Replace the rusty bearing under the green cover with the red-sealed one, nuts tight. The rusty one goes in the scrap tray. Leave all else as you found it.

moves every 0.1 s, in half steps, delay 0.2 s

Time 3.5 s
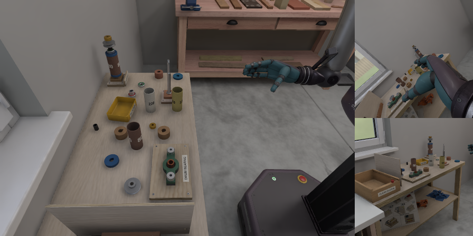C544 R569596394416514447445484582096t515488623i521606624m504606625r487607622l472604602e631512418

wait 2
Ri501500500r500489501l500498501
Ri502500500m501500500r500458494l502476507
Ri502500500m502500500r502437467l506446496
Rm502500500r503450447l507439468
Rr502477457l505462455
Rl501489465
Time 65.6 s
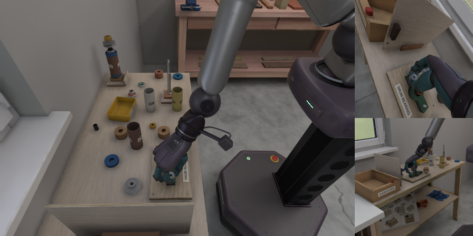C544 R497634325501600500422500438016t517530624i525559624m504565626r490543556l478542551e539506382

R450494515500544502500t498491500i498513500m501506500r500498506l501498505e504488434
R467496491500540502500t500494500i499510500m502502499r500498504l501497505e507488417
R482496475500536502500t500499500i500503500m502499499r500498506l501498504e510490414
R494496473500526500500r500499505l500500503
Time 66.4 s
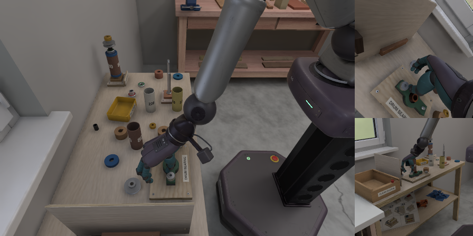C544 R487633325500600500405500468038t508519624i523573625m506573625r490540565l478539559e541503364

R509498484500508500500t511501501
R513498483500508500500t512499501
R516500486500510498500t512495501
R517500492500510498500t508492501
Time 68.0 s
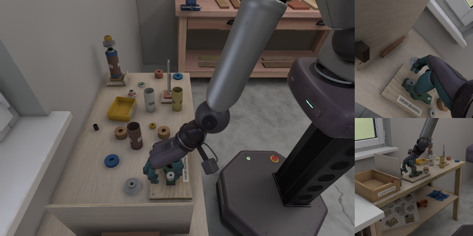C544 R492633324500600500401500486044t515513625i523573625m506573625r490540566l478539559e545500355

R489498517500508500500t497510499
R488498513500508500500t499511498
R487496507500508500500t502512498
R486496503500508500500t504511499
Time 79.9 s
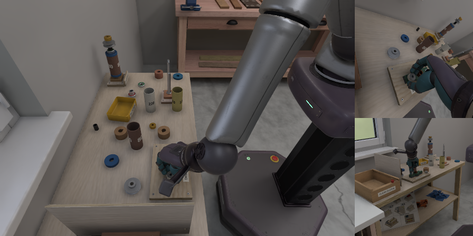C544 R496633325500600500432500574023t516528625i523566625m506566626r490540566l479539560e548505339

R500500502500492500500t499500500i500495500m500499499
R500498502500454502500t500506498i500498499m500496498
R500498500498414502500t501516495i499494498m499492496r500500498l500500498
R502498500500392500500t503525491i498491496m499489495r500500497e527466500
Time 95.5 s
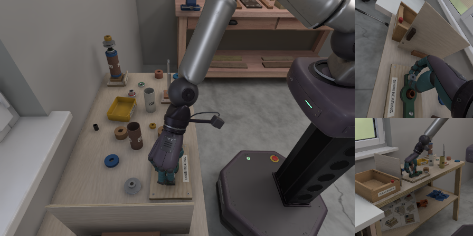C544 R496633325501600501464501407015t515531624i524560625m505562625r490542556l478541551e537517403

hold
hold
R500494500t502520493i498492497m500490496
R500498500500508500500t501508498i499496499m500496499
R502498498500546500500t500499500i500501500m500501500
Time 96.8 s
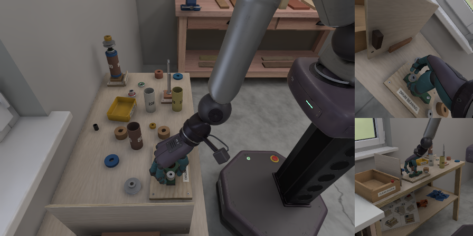C544 R496633325501600499402501482033t515522624i524571625m506571625r490541562l478540556e546499355

R500496502502588502500r500500502e539512404
R502498502500594502500r500500502l501500502e503522465
R503500503500612500500
R509502502502610498500r500499501
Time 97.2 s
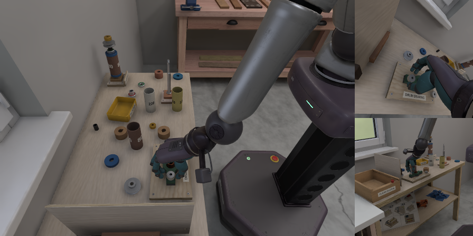C544 R495632325499600499405499532032t515523624i524571625m507571625r490541565l478540558e553500337

R513504501501580496500
Rr500499501
hold
hold
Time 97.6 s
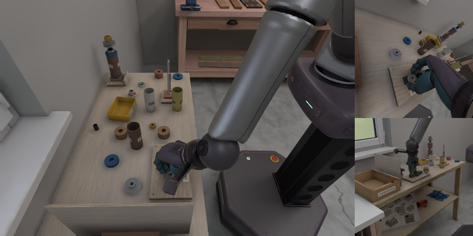C544 R496632325499600500431500572032t515523624i524571625m507571625r490540566l479540559e549504337

hold
Rt500505500i500495500m500495500
R500500502
Rt500505500i500495500m500495500
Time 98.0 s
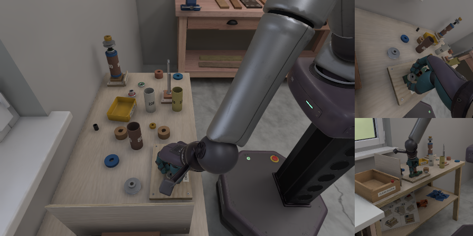C544 R496633325500600500432500574030t515524624i524570626m507570625r490540566l479540559e549504337

Rt500504500i500494500m500495500
Rt500504500i500495500m500495500
R500498502500494500500t500501500i500494500m500494500
R500498502500458500500t500505499i499497499m500498499
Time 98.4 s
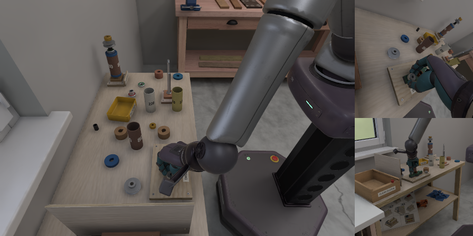C544 R496633325500600500432500574019t515529625i524563626m507564626r490540566l479540559e549505337

R500498500500416500500t501514496i499494498m499494497r500500497l500500498
R502498500500396500500t502524491i498491496m499491495e528468496
R504498501500396500500t503526490i499491496m499491495r500500497l501500497
R505498503500404498500t503526491i499490497m500489496r500500497e493480544
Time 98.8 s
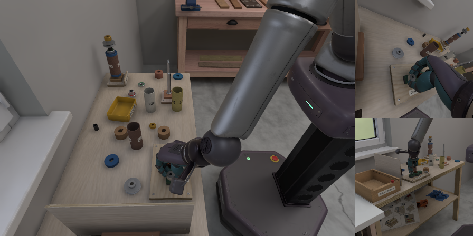C544 R495633325499600500412499548016t515530624i523560625m506562625r490540564l478540558e551501338

R505498503500406498500l501501498e461488604
R505498503500400498500i498490497m500489496r500500497l500501498
R502498502498394500500m499488495r500500497l500500498
R502498500498382500500t502524491l500500498
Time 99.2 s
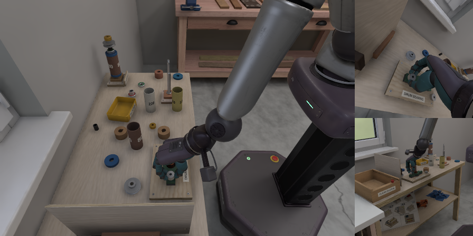C544 R496633325501600500400501497015t515531624i525560625m506562625r490540561l479540555e548499349

R504498499496372501500r500501497l500501498
R504498499496362501500
R502496502496356501500
R499492504498384502500t504524491r500501499l500501498e482610692
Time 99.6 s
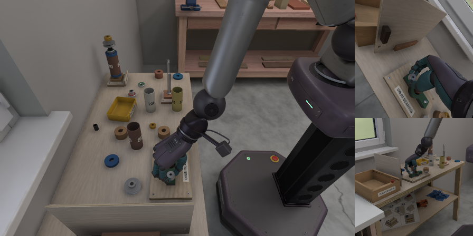C544 R496633325501600500423501436015t514531624i524560625m505562625r490541558l478541552e540504380

R497488507498428502500e494576618
R497488505e501534553
Rr500501499e501514522
R498496502498496500500
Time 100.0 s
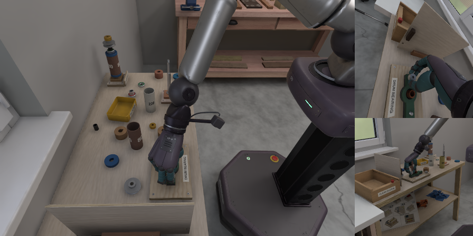C544 R496632325500600501464501407015t514531624i524560625m505562625r490541557l478542551e538517403

hold
hold
hold
R502494500
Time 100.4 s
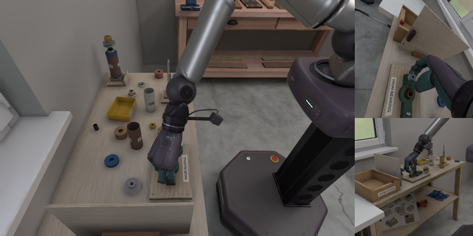C544 R496632325500600500465500406015t514531624i524560625m505562625r490542556l478542550e538518404

R502490500500508500500
R504492499500546500500
R504496499500590500500
R504498499500622500500e526386296
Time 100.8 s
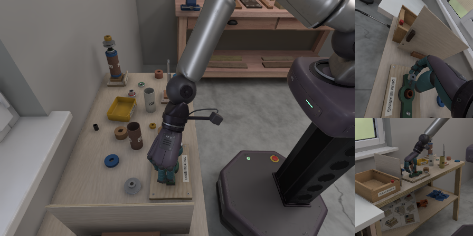C544 R496631325501600500460500408015t514531624i524560625m505562625r490542556l478542550e538515402

R500494500500634502500
R500490500501614504500
R505490495503586505500
R515494485503560503500
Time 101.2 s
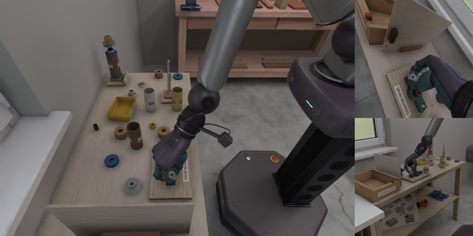C544 R497631324502600499413501451015t515531624i524560625m505562625r490542556l478542550e542500371

R522498477502550502500
R527504472502546502500
R528506469500546502500
R526512470500544502500
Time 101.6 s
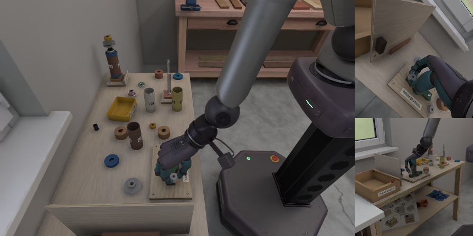C544 R499631321500600499402500481015t515531624i524560625m505562625r490542556l478542550e549497351

R525518472500544500500
R518528480500538500500
R514534489502530500500
R507534496502520500500
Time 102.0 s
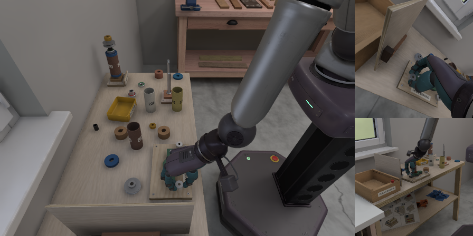C544 R503634316500600499400500504015t515531624i524560625m505562625r490542556l478542550e554499336

R504530499
R502520502
hold
R502504502
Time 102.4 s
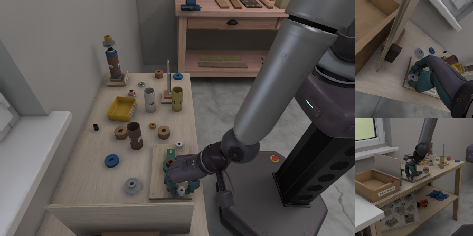C544 R504639316500600500401500513015t515531624i524560625m505562625r490542556l478542550e554503331

hold
hold
Rt503520493m500489495r500501500
R502498502t501509498i499496499m500495498
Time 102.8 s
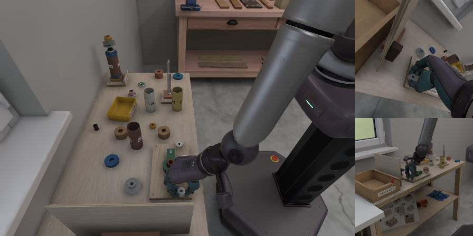C544 R504639316500600500401500513015t515531624i524560625m505562625r490542556l478542550e553504331

R502492502t500499500i500501500m500501500r500499500
R502482502t500497500i500503500m500503500r500499500
R500466502t500496500i500505500m500505500
R499452504t500487500i501516500m500514500r500499504l500498503
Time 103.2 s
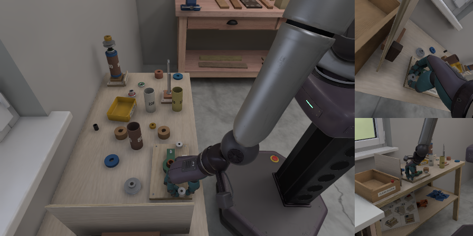C544 R504639316500600500401500513019t514529624i524562625m505564626r490542556l478542550e554503331

R497444513t500480500i500523500m500521500l500499503
R491444526r500499507l501498505
R484456550i499509500m501509500l501499503
R475472573t501497500r500500504l501498503
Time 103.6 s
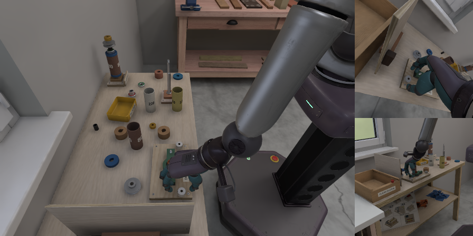C544 R503631317500600500401500513057t514511625i524583626m506583626r490541561l478541554e558497334

R470490588l501499503
R467506593r500500502
R474524579l500500502
R482540559
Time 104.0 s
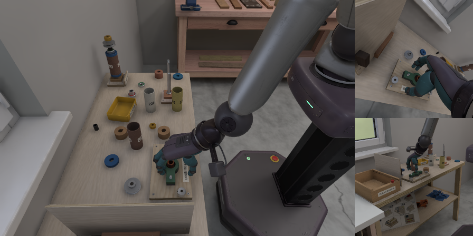C544 R499628329500600500401500513063t515508624i524585626m506586626r491541565l479539558e555494342

R491546535l500500501
R495544517
R497530507
R500516502
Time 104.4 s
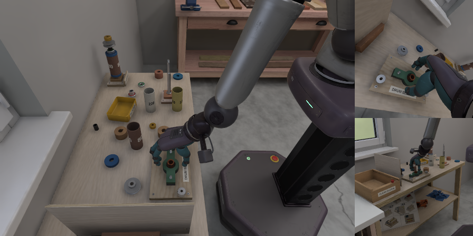C544 R496635336500600500401500513063t515508624i524585626m506586626r490540566l479539559e548499347

hold
hold
hold
Rt500505500i500496500m500495500
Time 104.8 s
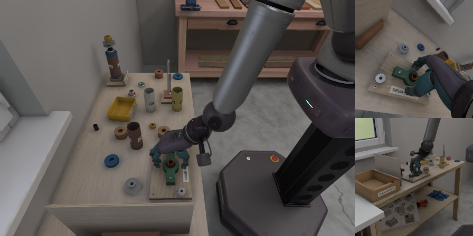C544 R496637336500600500401500513063t515508624i524585626m506586626r490540566l479539559e547501348

hold
Ri500496500m500495500
Rt500504500i500495500m500494500
Rt500504500i500495500m500494500
Rt500504500i500495500m500494500
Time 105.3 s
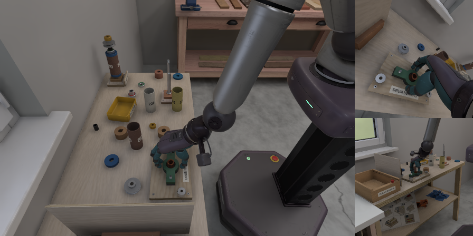C544 R496637336500600500401500513052t515513625i524580626m506580626r490540566l479539559e547501348

Rt499504500i500494500m500499500
Rt499499500i500494500m500500499
Rt500504499i500497499m500496498
Rt501513498i499494499m500491498r500500498l500501498
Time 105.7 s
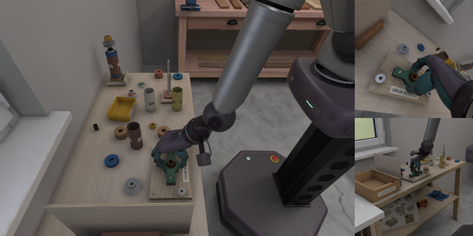C544 R496637336500600500401500513047t515515625i524576626m506577626r490540566l479539559e547501348

Rt502522496i499491498m500489497r500500497
Rt502522496i499489498m499489497l501500497
R502496502t502522496i499488498m499488497r500500497l501501498
R502486502r499500497l501501498
R502474502l500500498
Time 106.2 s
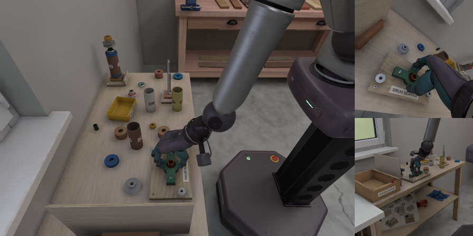C544 R496637336500600500401500513044t515517624i524575626m506575625r491540562l479539556e547501348

R502462502m500488497r500500497l500500498
R503454503
R505446513498502500500r500501497l500501498
R508442527498504500500
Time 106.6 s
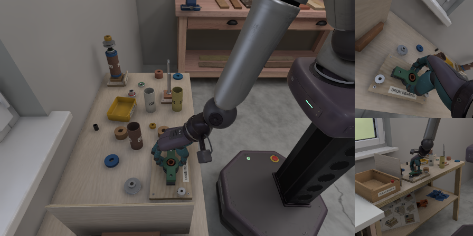C544 R496632336500600500401500513044t515516624i524575626m506575625r490540559l479540554e550497347

R514448558500508500500
R521460588500512500500t501523495r500501499l500501498
R526478615500514500500
R529492629500514500500e492482598
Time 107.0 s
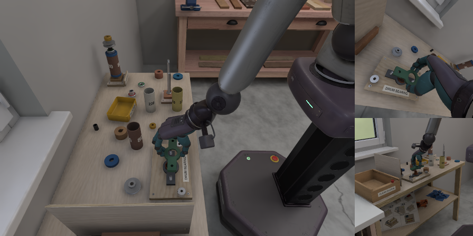C544 R498625343500600500401500516043t516516624i524574626m506575625r490541557l478541552e555490352

R531504637500514500500r499501499
R531512637500514500500
R531526635500514500500
R531540626500514500500
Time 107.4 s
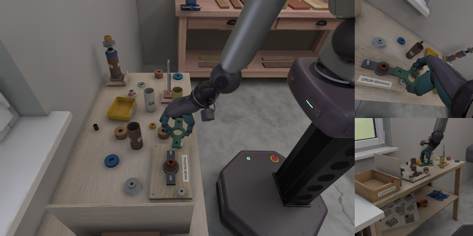C544 R502624364500600500403500524043t516516624i524574626m506575625r490542556l478542551e553488367

R526558603500514500500
R518572576500512500500
R511574543
R507570521
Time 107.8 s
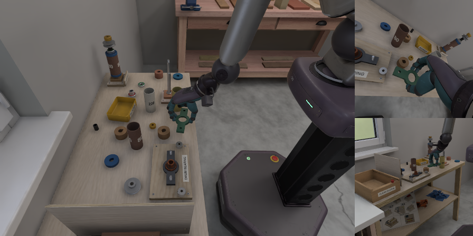C544 R506632381500600500405500531043t516516624i524574626m506575625r489543556l478542551e547494381

R504556507500502502500
R502542502
R502524502
hold
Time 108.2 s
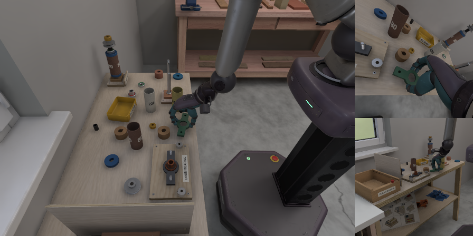C544 R506642384500600500406500533043t516516624i524574626m506575625r489543556l478542551e540504385

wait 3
Rt500511499i499494499m500494499
R502498500t500501500i500499500m500499500
R502492500t500498500i500502500m500502500
R502484500t500496500i500504500m500504500
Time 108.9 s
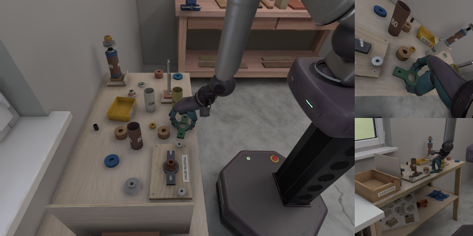C544 R506644384499600500406499533045t516515624i524575626m506575626r489543556l478542551e540505385

R502468500t500492500i500511500m500510500r500499502l500499501
R502450498r501497503l501498505
R496434482500496500500t500496500i500506500r500498506l500499504
R491426459500492500500t499500500r500499504l501498504
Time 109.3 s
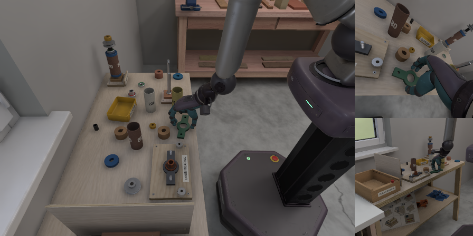C544 R506640384500600500406500533061t516508625i524585626m506584626r490541558l478541552e542501385

R484428424500488500500r500500503l500499504
R478436394500486500500t500501500r500500502l501499504
R473448373500486500500r500500502
R471458363498484500500r500500502
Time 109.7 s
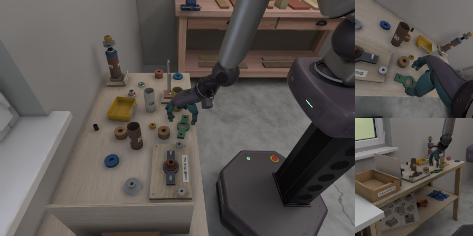C544 R504629375500600500404500528063t515508625i524586626m506586626r490540563l478539558e550491375

R470466359498484500500r500500502l500500501e531486397
R472474359498484500500r500500502e528496400
R475490370500486500500e519508408
R478506386500488500500
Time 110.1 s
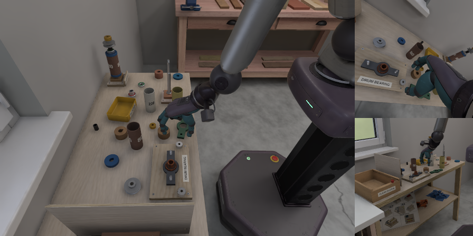C544 R499623353500600500402500520063t515508624i524586626m506586626r490540565l479539559e555488359

R485520421500490500500
R490526453
R496522480
hold
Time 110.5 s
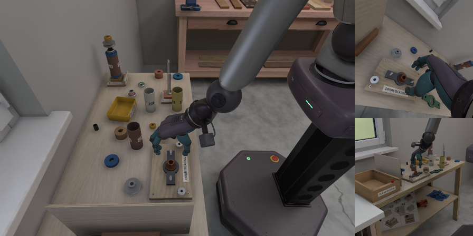C544 R496625338500600500401500514063t515508624i524586626m506586626r490540566l479539560e555492349

R502506498500498500500
hold
hold
hold
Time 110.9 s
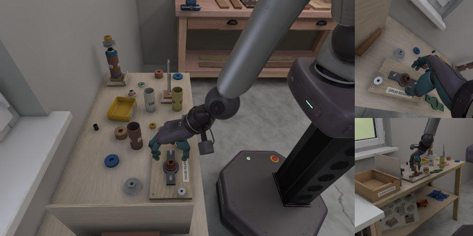C544 R496627337500600500401500513063t515508624i524586626m506586626r490540566l479539560e553493348

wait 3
R500500502t500505500i499496500m500495500
R500502502
R500506502i500496500m500495500
R502508502t500504500i500496500m500495500
R502512502t500504500i500496500m500495500
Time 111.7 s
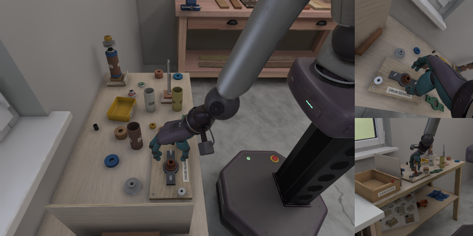C544 R496628337500600500401500513054t515512625i523582626m506581626r490540566l479539560e553494348

R502516502t500504500i500495500m500494500
R500520502t500504500i500495500m500494500
R500520502t500504500i500494500m500494500
R500520502t500504500i500494500m500494500
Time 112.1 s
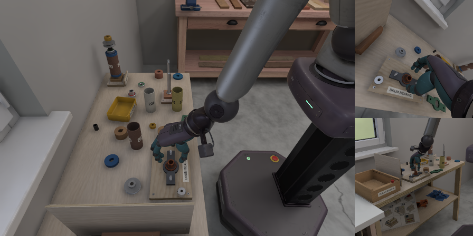C544 R496630336500600500401500513043t515517625i524576626m506574626r490540566l479539560e551495348

R502518502t500504500i500494500m500494500
R502516502t500504500i500494500m500494500
R502514502t500505500i500493500m500494500
R502512502t500505500i500493500m500494500
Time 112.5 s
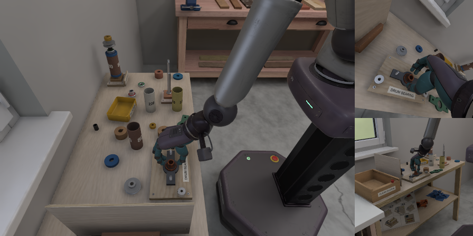C544 R496633337500600500401500513031t515521625i524569626m506567626r490540566l479539560e549498349

R500508502t499505500i500493500m500494500
Rt499505500i500493500m500494500
Rt500505500i500493500m500499500
Rt500506500i500497499m500501499
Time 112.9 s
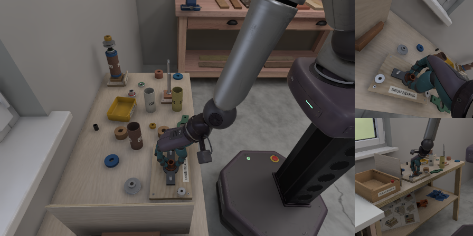C544 R496635337500600500401500513018t515527625i524561626m506560626r490540566l479539560e547499349

Rt500502500i500497499m500497499
Rt501511497i498492497m500491497r500501499l500500499
Rt502521492i497487495m499486494r500500497l501500497
Rt503528488i497484493m499484492
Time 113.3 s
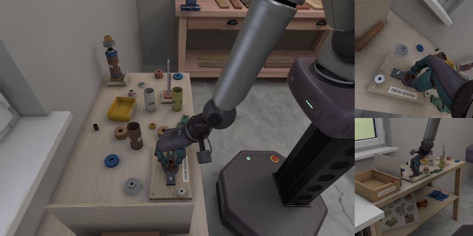C544 R496635337500600500401500513014t515530625i524559626m506559626r490540566l478539559e547499349

Rt503527489m499486493r500500497l501501497
Rt502519493i498488496m500490495r500500497l501501497
Rt502518494i497489496
R502496502r500500497l500500498
